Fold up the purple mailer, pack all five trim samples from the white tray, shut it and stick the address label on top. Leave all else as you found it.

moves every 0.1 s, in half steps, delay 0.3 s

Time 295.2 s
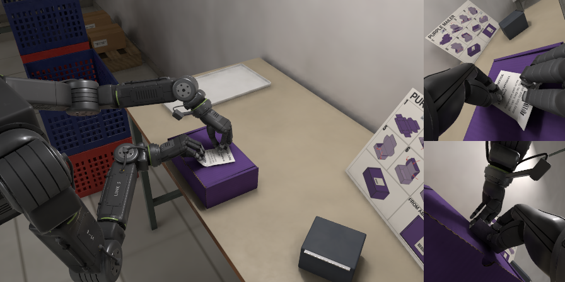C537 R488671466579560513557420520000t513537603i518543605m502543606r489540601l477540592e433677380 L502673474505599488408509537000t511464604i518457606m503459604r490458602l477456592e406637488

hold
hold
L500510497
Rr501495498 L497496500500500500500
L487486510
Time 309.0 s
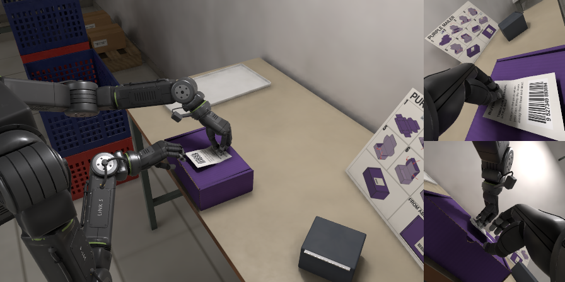C537 R472668456566570527560429538023t513521604i517556605m503557605r490556602l477559592e432678363 L502674472505599487407509537000t513461604i518456606m504461603r490459602l477456592e406637487

Lt502489496
R503500503
Lt501496498i499506498m500499501
Lt501497499
R504502501
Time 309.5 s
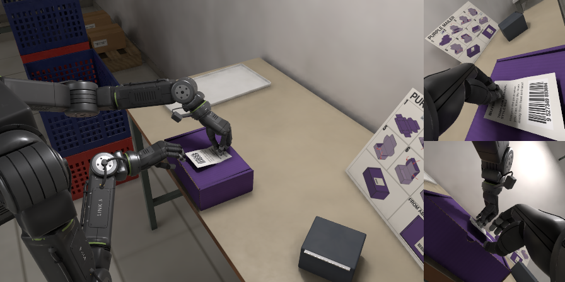C537 R472668456566570527560429538022t513522604i517556605m503557605r490556602l477559592e432678363 L502674472505599487407509537000t512460604i519456606m504461603r490459601l477456592e406637487

Lt501494498i498507498m500500501
hold
hold
R533494476503514509500e489500500
R567488454504526516500e477502502
R600490451504532521500
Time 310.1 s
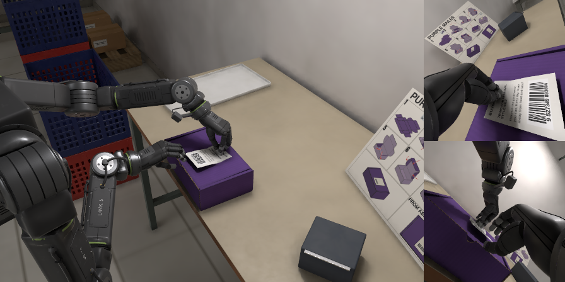C537 R472668456566570527560429538022t513522604i517556605m503557605r490556602l477559592e432678363 L502674472505599487407509537000t512460604i518456606m504461603r490459601l477456592e406637487

R617498465504528521500 L499522504
R618512486501520518500 L500518503500502503500
R606526500500514514500 L500514503
R573534507498508510500 L500510503500504503500
R544534508500504506500 L497508500
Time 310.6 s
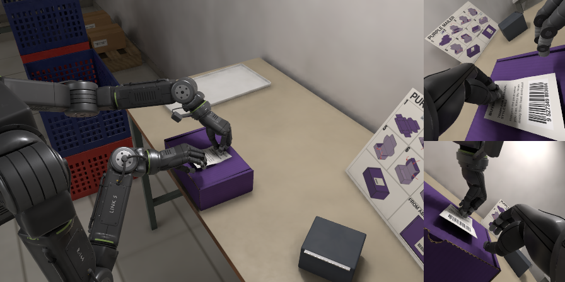C537 R492668448560578518575438524022t513522604i517556605m503557605r490556602l477559592e433678367 L502674472505599487408509537000t512460604i518456606m504461603r490459601l477456592e406637487

R518522505 L482508493
R507514502 L465508481t501494498
R503510500t499495501 L451510472e457524525
Rt499493502 L447510471
Rt499491502 L447510471
